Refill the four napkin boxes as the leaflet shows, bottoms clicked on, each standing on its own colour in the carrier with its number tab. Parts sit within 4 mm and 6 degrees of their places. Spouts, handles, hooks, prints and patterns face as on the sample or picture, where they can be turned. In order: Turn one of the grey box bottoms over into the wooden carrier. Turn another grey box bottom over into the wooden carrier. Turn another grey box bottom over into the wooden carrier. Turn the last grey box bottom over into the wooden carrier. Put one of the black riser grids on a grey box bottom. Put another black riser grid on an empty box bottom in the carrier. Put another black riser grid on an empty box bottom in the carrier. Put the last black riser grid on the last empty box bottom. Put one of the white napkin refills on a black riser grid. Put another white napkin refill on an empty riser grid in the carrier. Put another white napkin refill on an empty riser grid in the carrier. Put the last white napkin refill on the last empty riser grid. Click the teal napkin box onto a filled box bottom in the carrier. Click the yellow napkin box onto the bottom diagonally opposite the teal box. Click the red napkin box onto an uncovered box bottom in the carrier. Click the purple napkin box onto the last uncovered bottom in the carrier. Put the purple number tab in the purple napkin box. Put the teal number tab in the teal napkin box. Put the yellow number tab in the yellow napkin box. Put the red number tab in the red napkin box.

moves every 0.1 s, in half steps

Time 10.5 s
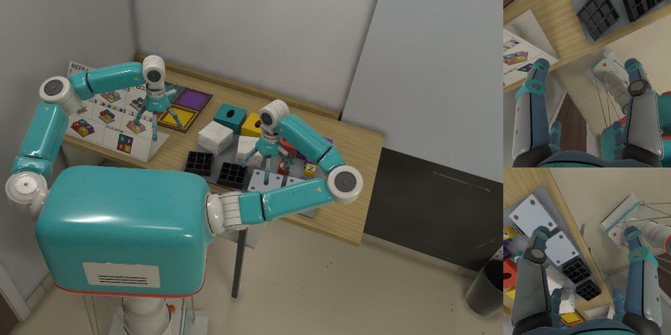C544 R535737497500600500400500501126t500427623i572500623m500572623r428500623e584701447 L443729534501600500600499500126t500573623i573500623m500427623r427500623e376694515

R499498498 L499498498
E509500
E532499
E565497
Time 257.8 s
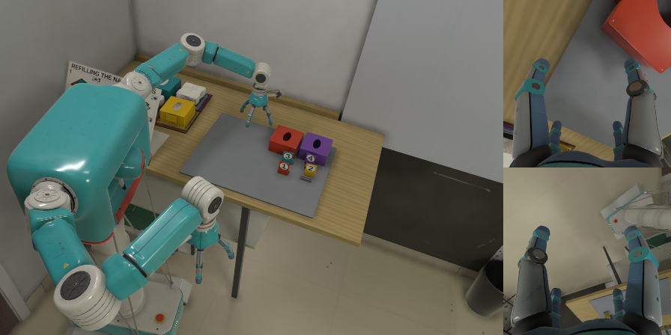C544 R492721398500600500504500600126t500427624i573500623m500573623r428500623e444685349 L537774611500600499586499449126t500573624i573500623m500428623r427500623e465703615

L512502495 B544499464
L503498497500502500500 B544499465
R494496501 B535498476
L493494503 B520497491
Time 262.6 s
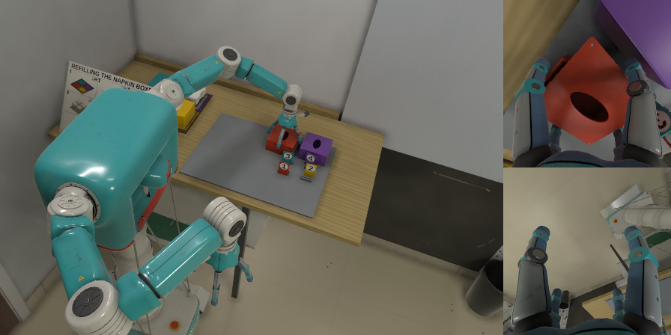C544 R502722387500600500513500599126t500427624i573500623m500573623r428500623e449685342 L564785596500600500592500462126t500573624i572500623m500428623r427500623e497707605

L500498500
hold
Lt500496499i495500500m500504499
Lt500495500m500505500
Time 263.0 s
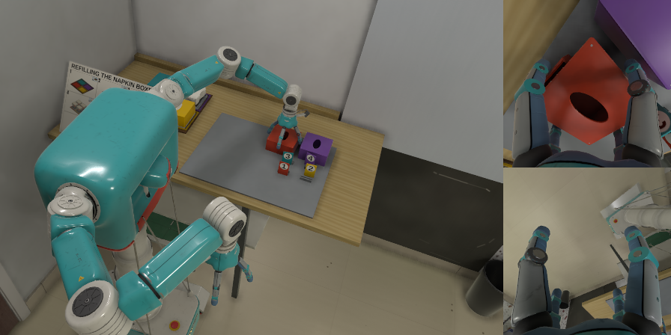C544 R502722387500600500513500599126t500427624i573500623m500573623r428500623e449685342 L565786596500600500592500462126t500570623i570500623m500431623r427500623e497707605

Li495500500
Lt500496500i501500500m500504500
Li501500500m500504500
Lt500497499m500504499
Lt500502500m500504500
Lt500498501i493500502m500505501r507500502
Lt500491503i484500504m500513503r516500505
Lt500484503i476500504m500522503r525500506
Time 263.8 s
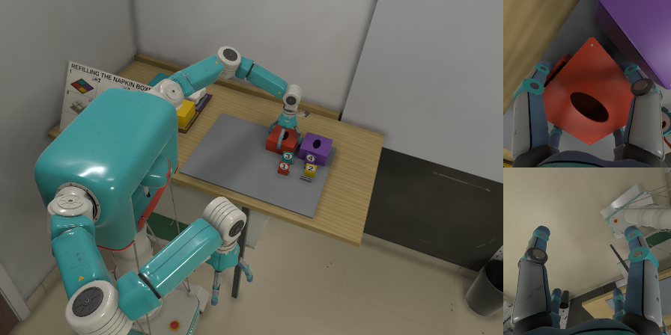C544 R502722387500600500513500599126t500427624i573500623m500573623r428500623e449685342 L565785596500600500592500462115t500566624i567500624m500437624r430500624e497707605

L498496500i475500503m500524502
L498488502t500485502
L498474502
L500446500
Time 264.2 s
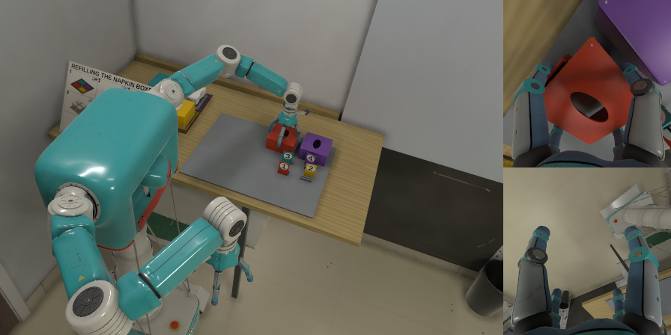C544 R503722387500600500513500599126t500427624i573500623m500573623r428500623e449685342 L564782596500600500592500462114t500565624i566500624m500438624r431500624e497706605

L498422500500498500500
L489420504500488500500
L478432509500474500500
L466456513500458500500
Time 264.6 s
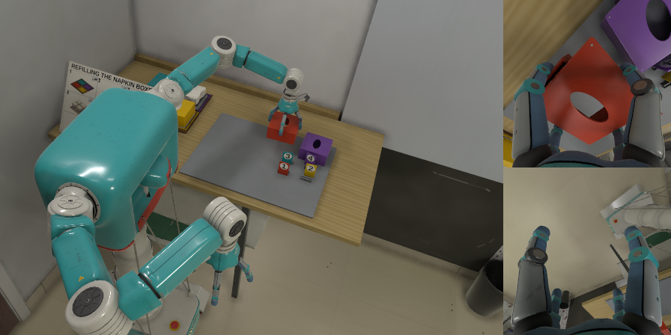C544 R503722387500600500513500599126t500427624i573500623m500573623r428500623e449685342 L562767597500600500597500475114t500565624i566500624m500438624r431500624e493698607

L453478517500444500500
L445492520500436500500
L442496522500434500500
L444498522500432502500
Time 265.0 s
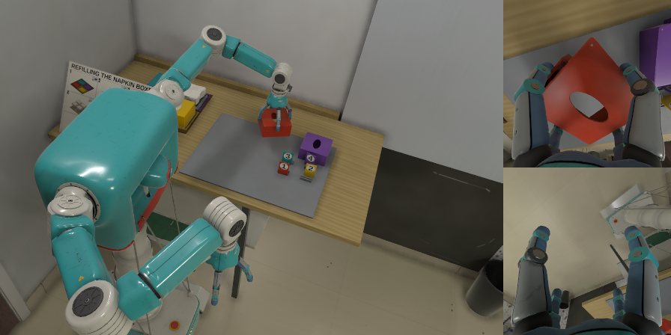C544 R502722387500600500513500599126t500427624i573500623m500573623r428500623e449685342 L550765601500600500597500523114t500565624i566500624m500438624r431500624e483692612

L445498520500432500500
L445498520500434500500
L445496520500434500500
L445496520500432500500
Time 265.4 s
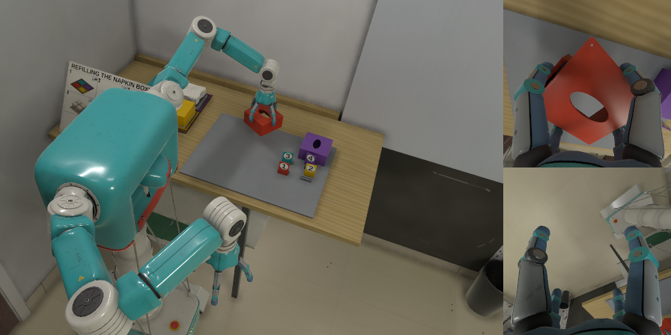C544 R502722387500600500513500599126t500427624i573500623m500573623r428500623e449685342 L538765606500600500573500568114t500565624i566500624m500438624r431500624e473684614

L445496520500432502500
L445498520500432502500
L445498520500434500500i476499503m501523501r521499504e460472498
L445496520500434500500i476499503m501523501r521499504e458474498
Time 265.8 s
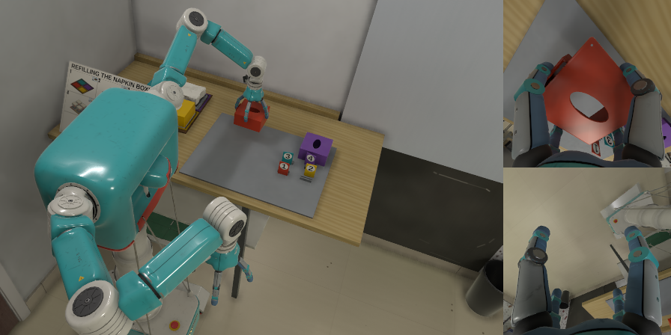C544 R503722387500600500513500599126t500427624i573500623m500573623r428500623e449685342 L526765610500600500530500595114t500565624i566500624m500438624r431500624e464677614

L445496520500432500500i476499503m501523501r521499504
L444498522500432500500i476499503m502523501r521499504
L444498522500434500500i476499503m502523502r521499505
L445496520500434500500i476499503m502523502r521499505
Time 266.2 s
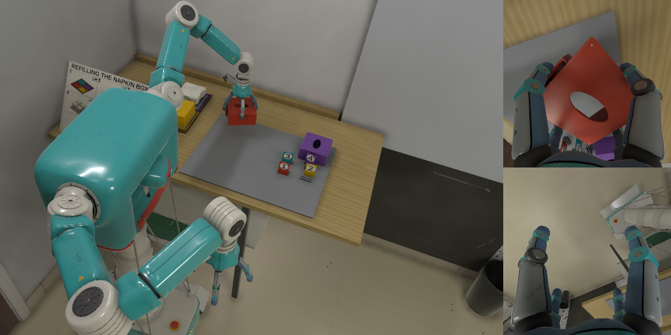C544 R502722387500600500513500599126t500427624i573500623m500573623r428500623e449685342 L514765615500600500479500598114t500565624i566500624m500438624r431500624e456671612

L445496520500432502500i476499503m502523501r521499504
L445496520500432502500i476499503m502523501r521499504
L445498520502434500500i476499503m502523501r521499504e469478487
L447498519502436500500i476499503m502523501r521499505
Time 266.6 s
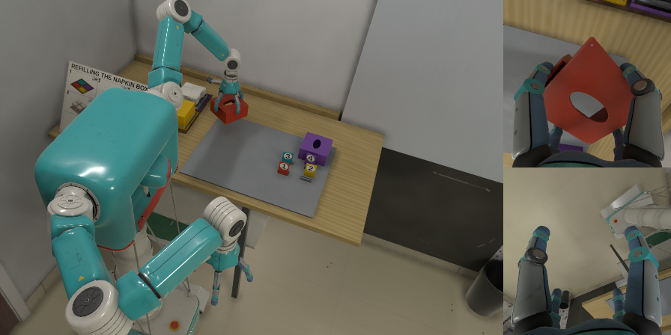C544 R502721387500600500513500599126t500427624i573500623m500573623r428500623e449685342 L501765619500600500433500574114t500565624i566500624m500438624r431500624e449665609

L453496517500442500500i476499503m502523501r521499505
L463496515500456500500i476499503m502523501r521499505
L477498509500472500500i476499503m502523501r521499505
L487498504500486500500i476499503m502523501r521499504
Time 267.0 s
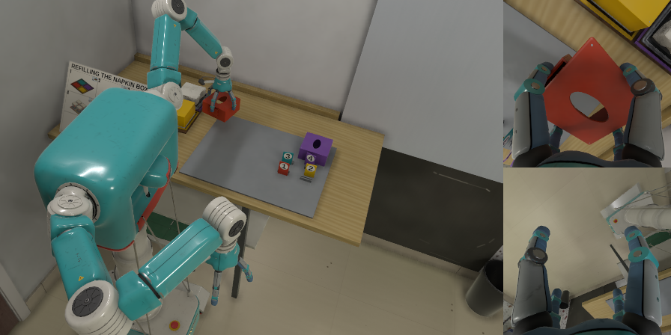C544 R502722387500600500513500599126t500427624i573500623m500573623r428500623e449685342 L494765622500600500414500551114t500565624i566500624m500438624r431500624e446661606

L496496501500496500500i476499503m502523501r521499504
Li476499503m502523501r521499504
L500498500i476499503m503523501r521499505
Lt501485502i476499503m503523501r520499505
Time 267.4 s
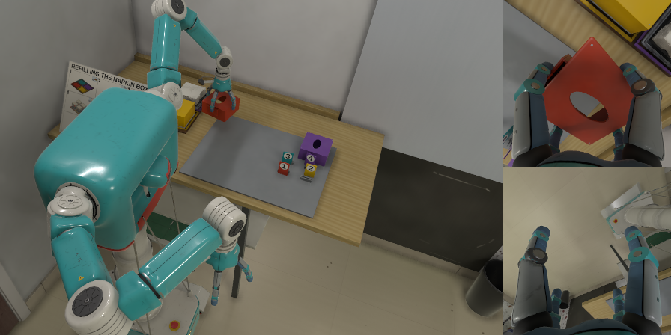C544 R502722387500600500513500599126t500427624i573500623m500573623r428500623e449685342 L494765622500600500414500551114t500565624i566500624m500438624r431500624e446661606

Lt501485502i476498503m503523501r520498505
Lt501485502i476498503m503523501r521498505 B497500502
Lt501485502i476498503m503523501r521498504 B486500509
Lt501485502i476498503m503523501r521498504 B472499520
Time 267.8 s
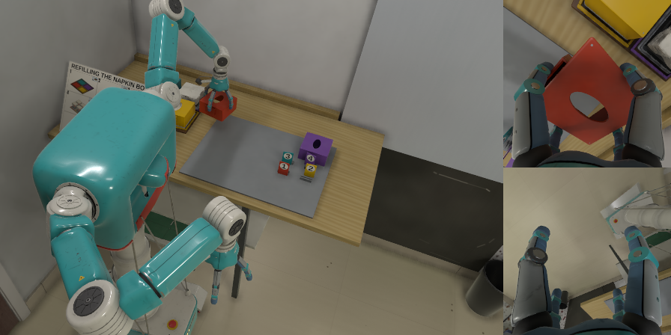C544 R501722389499600501511500599126t500427624i573500623m500573623r428500623e448685343 L489765624499600500413499549114t500565624i566500624m500438624r431500624e442661607

Lt501485502i476498503m503523501r521498504 B460500528
L489496504i476498503m503523502r520498505 B451500533
R498498502 Li476498503m503523502r520498505 B444500543
R502498502 Lt501485502i476498503m503523501r521498505 B442500546
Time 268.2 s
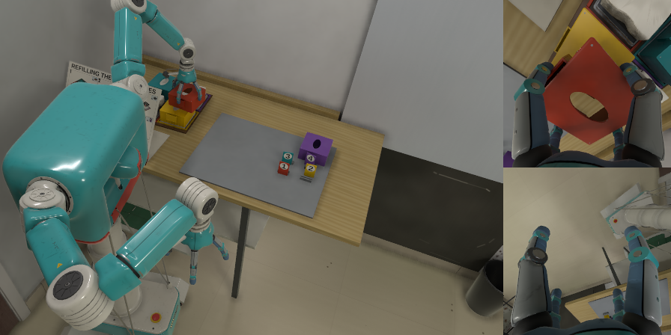C544 R485721401500600500503500600126t500427624i573500623m500573623r428500623e439685350 L452765634500600500409500541114t500565624i566500624m500438624r431500624e410661612

Lt501485502i476498503m503523501r521498504 B445501546
Lt501485502i476498503m503523501r521498504 B450502546
Lt501485502i476498503m503523501r521498504 B460502543
Lt501485502i476498503m503523501r520498504 B472502537
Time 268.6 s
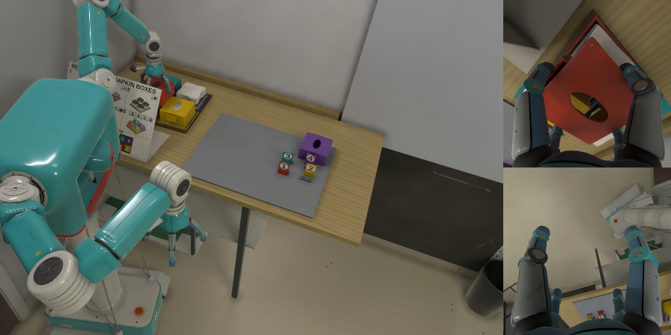C544 R471721412500600500494500600126t500427624i573500623m500573623r428500623e429685357 L419765641500600500406500534114t500565624i566500624m500438624r431500624e378661615

Lt501485503i476498503m503523502r520498505 B486501527
Lt501485503i476498503m504523502r520498505
R503500497 L507498498t501485502i475498503m504523501r520498505
L503496497t501485502i475498503m504523501r520498505
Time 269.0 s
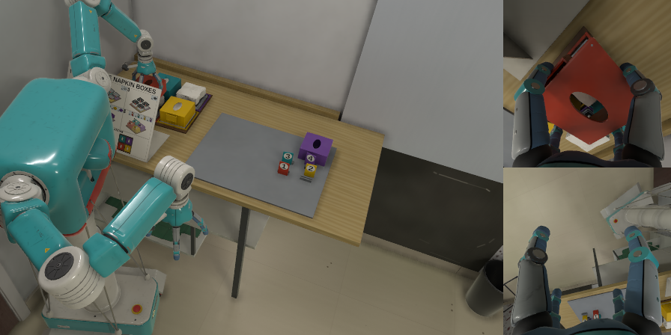C544 R473722415499600500491500600126t500427624i573500623m500573623r428500623e431685360 L413765643500600500405500530114t500565624i566500624m500438624r431500624e368661616

Lt501485502i475498503m504523501r520498505
Lt501485502i475498503m504523501r520498504
Lt501485502i475498503m504523501r521498504
Lt501485502i475498503m504523501r520498504
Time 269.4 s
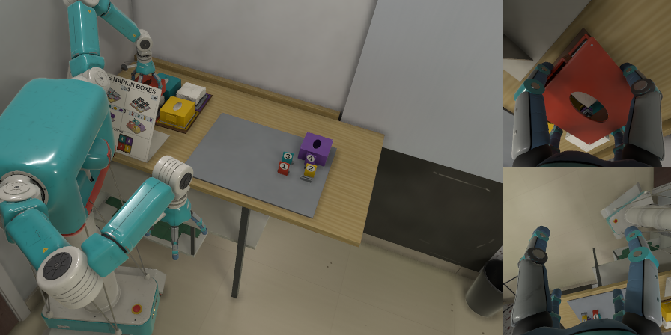C544 R473722415500600500491500600126t500427624i573500623m500573623r428500623e431685360 L412765643500600500405500530114t500565624i566500624m500438624r431500624e368661616

Lt501485502i476498503m504523501r520498504
Lt501485502i475498503m504523501r520498505
Lt501485502i475498503m504523501r520498505
Lt501485502i475498503m504523501r520498504
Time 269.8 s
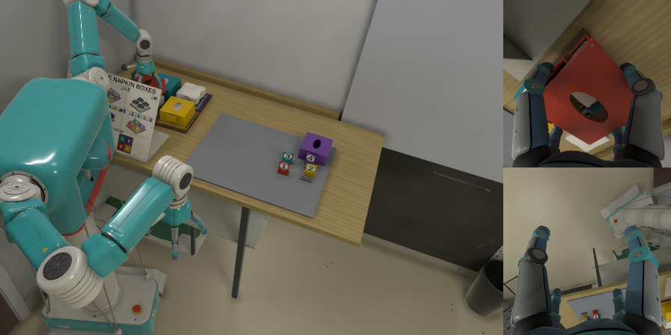C544 R473721415500600500491500600126t500427624i573500623m500573623r428500623e431685360 L412765643500600500405500530114t500565624i566500624m500438624r431500624e368661616

Lt501485502i475498503m504523501r520498504
Lt501485502i475498503m504523501r520498504
Lt501485502i475498503m504523501r520498504
Lt501484503i474498503m504524501r521498505
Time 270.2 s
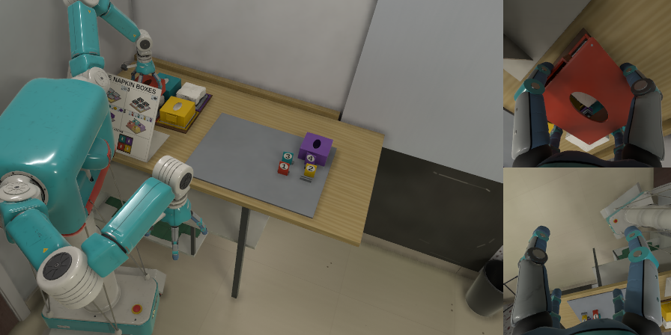C544 R473721415500600500491500600126t500427624i573500623m500573623r428500623e431685360 L412765643500600500405500530114t500565624i566500624m500438624r431500624e368661616

L501510496t501481503i470498503m504528501r526498505
L503530493501500498500t501480502i469498502m504529500r526498505
L501542492t501480502i469498502m504529500r526498505
L498548495501500498500t501480502i469498502m504529500r526497505
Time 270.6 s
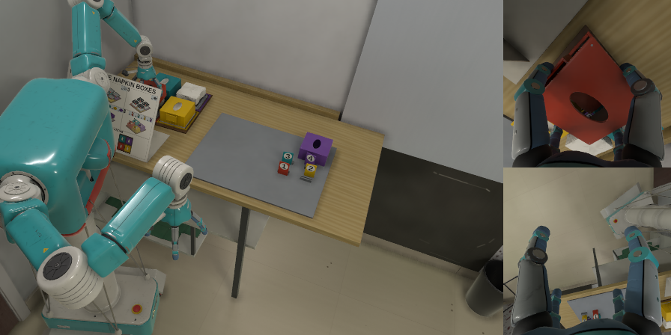C544 R473721415500600500491500600126t500427624i573500623m500573623r428500623e431685360 L413773641501600500405501530114t500565624i566500624m500438624r431500624e371663618

L495544496501500496500t501481502i469498502m505529500r526497505
L493534497502500494500t501481502i469498502m505529500r526497505
L491524496503500493500t501481503i469497503m505529501r526497505
L493516495503500493500t501481503i469497503m505529501r526497505
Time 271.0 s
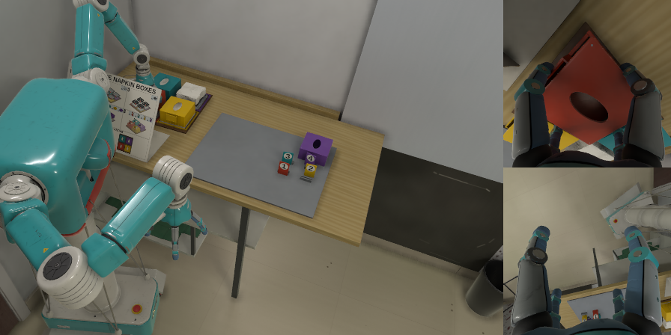C544 R473721415500600500491500600126t500427624i573500623m500573623r428500623e431685360 L411780641505600502405505530114t500565624i566500624m500438624r431500624e374666621

L496510499t501481502i469497502m505529500r526497505
L498508499501500498500t501480502i469497502m505529500r526497505
L500504500t501480502i469497502m505529500r526497505
L504500501t501481502i469497502m505529500r526497505
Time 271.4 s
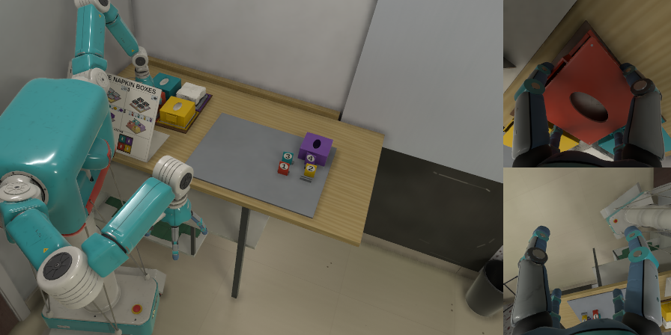C544 R473721415500600500491500600126t500427624i573500623m500573623r428500623e431685360 L411782641507600503405506530114t500565624i566500624m500438624r431500624e375667621

L505498504t501481502i469497502m505529500r526497505
L505498504t501481502i469497502m505529500r526497505
L507498505499500502500t501481503i469497503m505529501r526497505
L506500502499500504500t501481503i469497503m505529501r526497505
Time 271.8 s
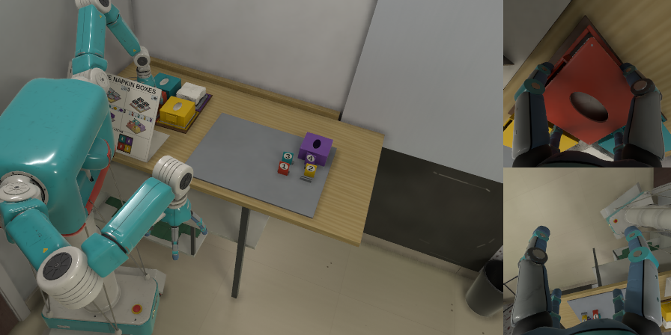C544 R473721415500600500491500600126t500427624i573500623m500573623r428500623e431685360 L413782642506600502405505530114t500565624i566500624m500438624r431500624e376667622

L504502501498500506500t501481502i469497502m505529500r526497504
L504504501497500507500t501480502i469497502m505529500r526497505
L502502501498500506500t501480502i469497502m505529500r525497505
L499500497499500504500t501481502i469497502m505529500r525497504
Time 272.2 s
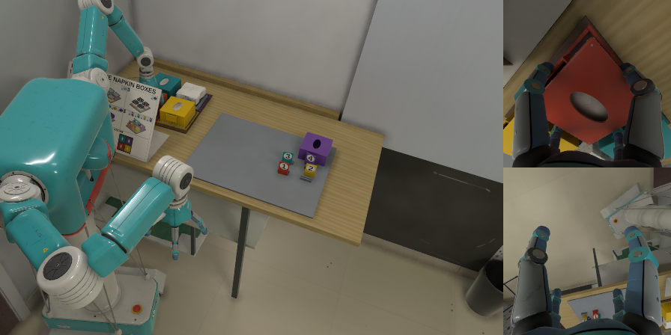C544 R473721416500600500491500600126t500427624i573500623m500573623r428500623e431685360 L413784642501600500405501530114t500565624i566500624m500438624r431500624e378669623

L495502496t501481502i469497502m505529500r525497504
L493506495t501481502i469497502m505529500r526497505
L495512496t501481502i469497502m505529500r525497505
L495522496497502501500t501481502i469497502m505529500r525497505
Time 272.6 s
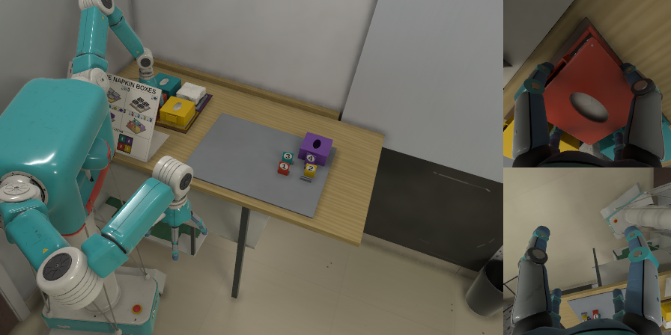C544 R473721415500600500491500600126t500427624i573500623m500573623r428500623e431685360 L413784641501600501405501530114t500565624i566500624m500438624r431500624e378670624

L496526499t501481502i468497502m505529500r526497505
L496534499497500501500i470500503m500529501r530500505
L498534499
L496534499
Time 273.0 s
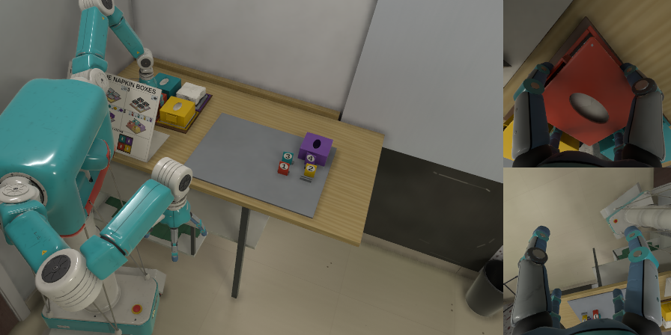C544 R472722415500600501491499600126t500427624i573500623m500573623r428500623e431685360 L413785641501600501405501530114t500565623i566500624m500438623r431500624e379670624

hold
hold
L496516499t500488502i480500503m500519502r519500504
L496500499t500497501i495500501m500504501r504500502
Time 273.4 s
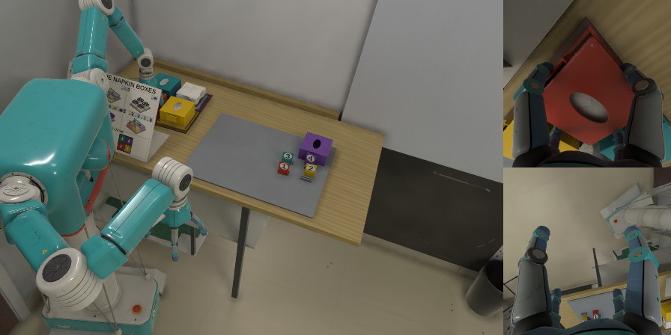C544 R473722415500600500491500600126t500427624i573500623m500573623r428500623e431685360 L413784641501600500405501530114t500565623i566500624m500438623r431500624e379670624

L498498499t500501500i501500500m500499500r499500500
L499496497t500503500i502500500m500498500r499500500
L499488497t500503500i503500500m500497500
L500476500498502499500t500505501i503500501m500494501e483492493
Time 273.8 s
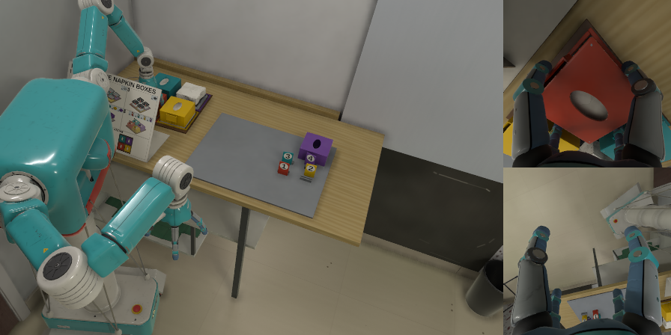C544 R473721416500600500491500600126t500427624i573500623m500573623r428500623e431685360 L413783641500600499405501531122t500569623i570500623m500434623r429500623e378669623

L514462501500510500500t500504500i503500500m500493500r500500501e480490492
L531456503500518500500m500495500r499500500
L559464508500534500500
L584480509500548500500
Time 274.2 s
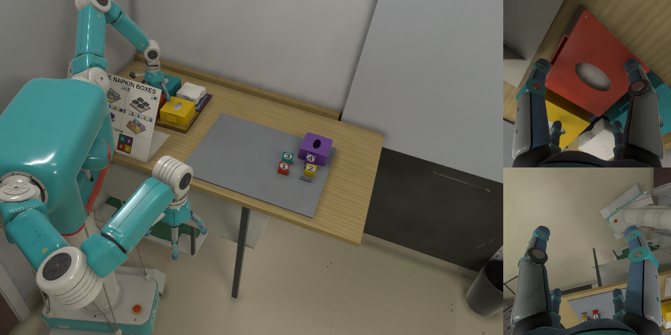C544 R473721415500600500491500600126t500427624i573500623m500573623r428500623e431685360 L423775642500600499413501549126t500572623i572500623m500428623r428500623e376668623

L599492511500554500500m500499500r499500500
L603498510500558500500
L606498509500560500500
L603498510501560498500
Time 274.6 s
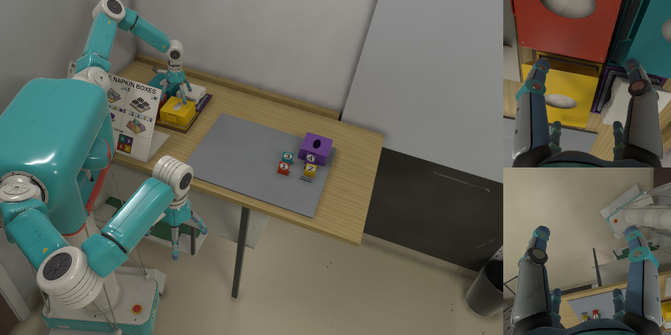C544 R473721415500600500491500600126t500427624i573500623m500573623r428500623e431685360 L446775644500600499443501582126t500572623i572500623m500427623r427500623e386680629

L603498510501560498500
L603498510503560499500
L601500511503556499500
L591498510500552500500
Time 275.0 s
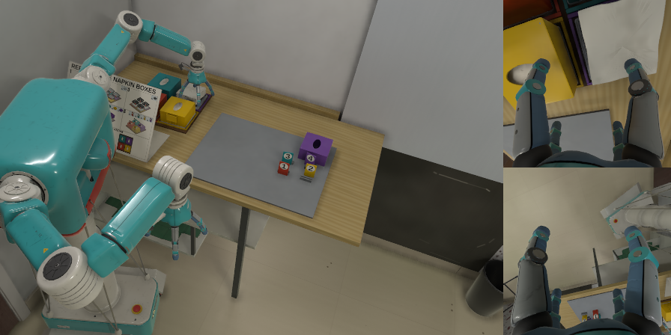C544 R473721415500600500491500600126t500427624i573500623m500573623r428500623e431685360 L469775647500600500483500599126t500572623i572500623m500427623r427500623e401693631

L569498505500540500500
L543498504501526498500
L520496504501512498500
hold
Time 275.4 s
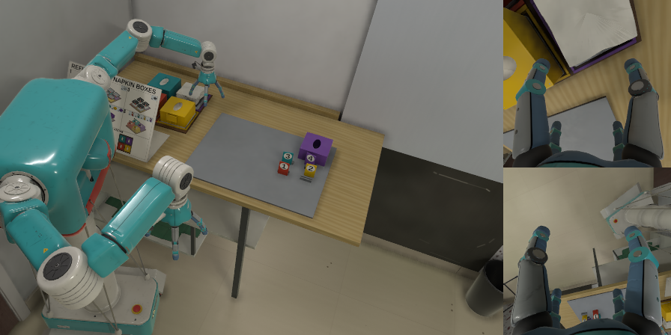C544 R473721415500600500491500600126t500427624i573500623m500573623r428500623e431685360 L477775647500600500500500600126t500572623i572500623m500427623r427500623e411700629

hold
hold
hold
hold
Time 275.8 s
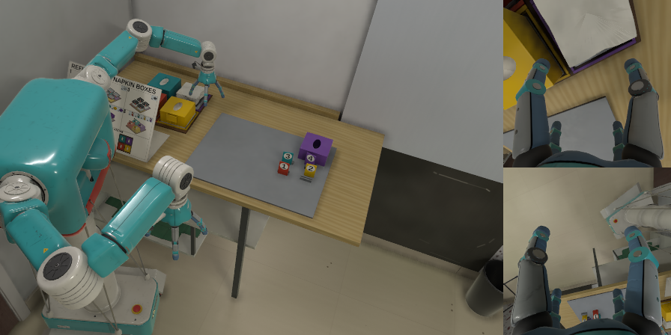C544 R473721415500600500491500600126t500427624i573500623m500573623r428500623e431685360 L477775647500600500500500600126t500572623i572500623m500427623r427500623e410700629

L497498501
hold
hold
hold
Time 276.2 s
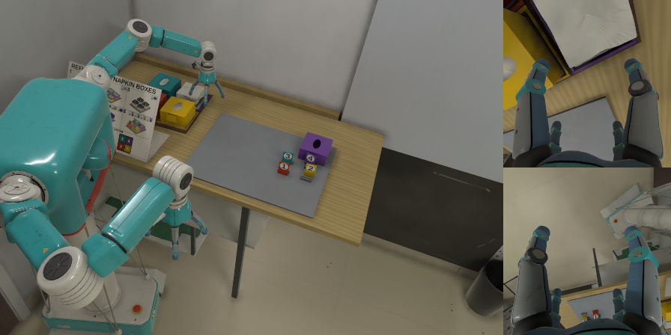C544 R473721415500600500491500600126t500427624i573500623m500573623r428500623e431685360 L477775648500600500500500600126t500572623i572500623m500427623r427500623e410700629

B506500495
B517500487
B529499475
L510502497 B539499463
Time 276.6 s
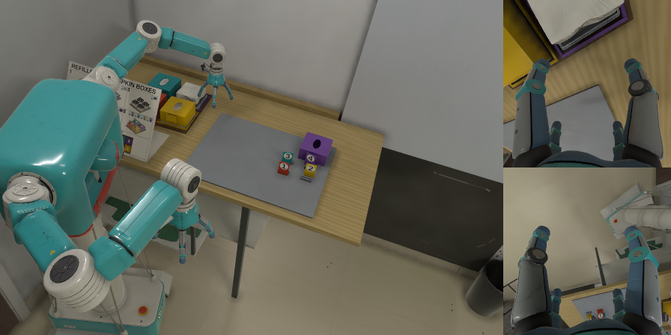C544 R480721412500600500494500600126t500427624i573500623m500573623r428500623e436685358 L491775644500600500503500600126t500572623i572500623m500427623r427500623e421700628

L508500496500502500500 B548498455
R499498497 B555496448
B560494447
B563493450
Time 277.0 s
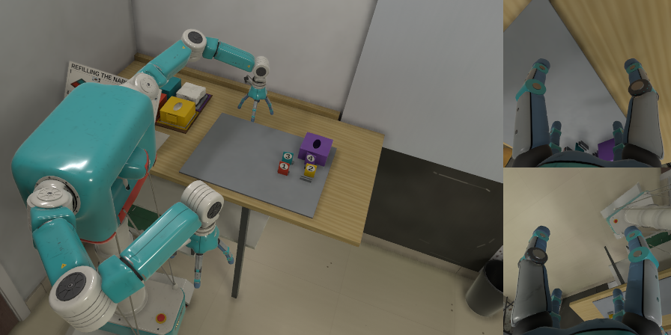C544 R492721394500600500509500600126t500427624i573500623m500573623r428500623e441685349 L540775622500600500519500598126t500572623i572500623m500427623r427500623e464700618

B563493454
B561492463
B555491473
B548490484
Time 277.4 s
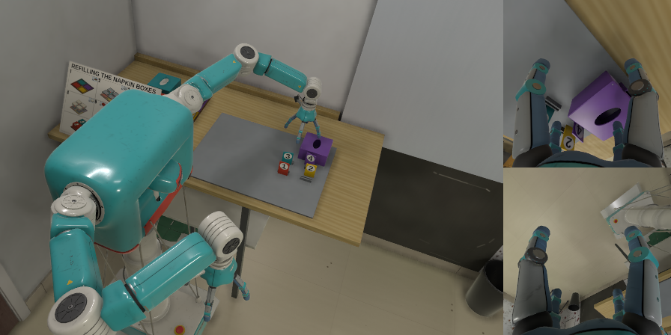C544 R502722375500600500526500597126t500427624i573500623m500573623r428500623e443685339 L587775592500600500535500594126t500572623i572500623m500427623r427500623e513700600

R498496504 L494496504 B539490494
B529489502
B517488510
hold
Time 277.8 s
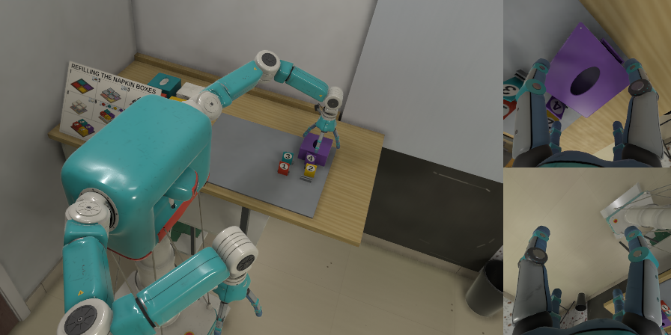C544 R509722369500600501529500596126t500427624i573500623m500573623r428500623e448685333 L600775582500600500538500592126t500572623i572500623m500427623r427500623e532700591

hold
L496496504500500500500
hold
hold
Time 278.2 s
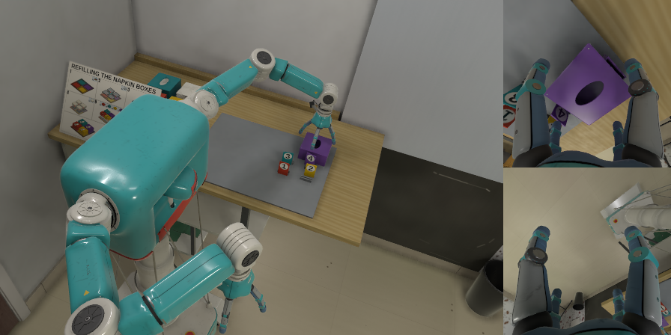C544 R511722370500600500527500596126t500427624i573500623m500573623r428500623e452685333 L597775586500600500536500593126t500572623i572500623m500427623r427500623e528700593

hold
hold
L498498500
hold
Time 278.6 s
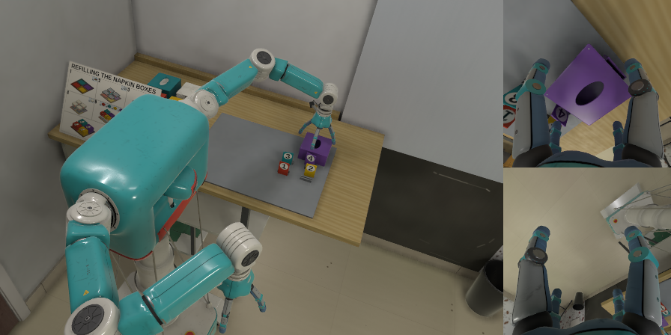C544 R510721371500600500527500596126t500427624i573500623m500573623r428500623e452685333 L597775586500600500536500593126t500572623i572500623m500427623r427500623e528700593

hold
L502500500 B500500500
L506506498
L508512498500498498500
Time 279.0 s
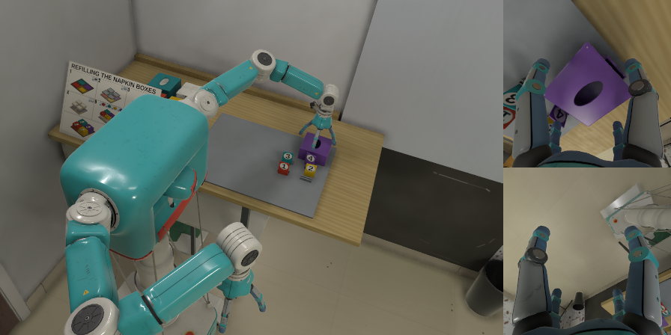C544 R510721371500600500527500596126t500427624i573500623m500573623r428500623e452685333 L598776586500600500536500593126t500572623i572500623m500427623r427500623e529701592

L508518498
L504532500
L500540500
L498532500
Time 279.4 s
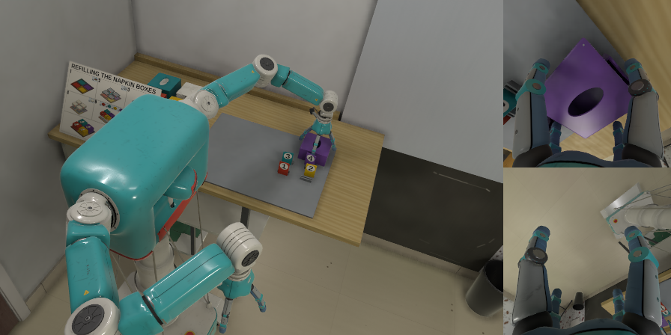C544 R510721371500600500527500596126t500427624i573500623m500573623r428500623e452685333 L599784586500600500535500594126t500572623i572500623m500427623r427500623e531705591

L498518500
L498508500
hold
hold
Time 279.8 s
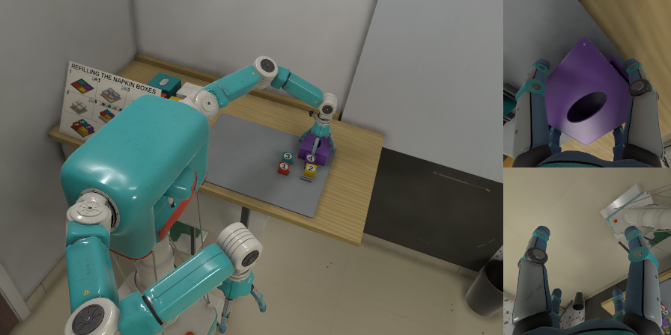C544 R510721371500600500527500596126t500427624i573500623m500573623r428500623e452685333 L599786586500600500535500594126t500572623i572500623m500427623r427500623e531706590

hold
hold
hold
L500496498
